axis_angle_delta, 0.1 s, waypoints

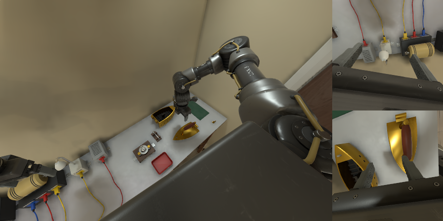R 447 -361 144, 1 -15 -99, -100 -7 0, 63. L 410 330 300, 0 0 -100, 26 97 0, 110. Base. Camera 115 -39 761, 54 -32 -78, -51 -86 0

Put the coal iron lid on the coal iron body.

right position: -4.5 -2.2 -0.3; rotation: 0.82 0.45 0.36 0.9; gripper: 6.7
left position: 0.1 0.0 0.0; rotation: 0.16 -0.02 0.99 0.5
base: 0.0 0.0 0.0
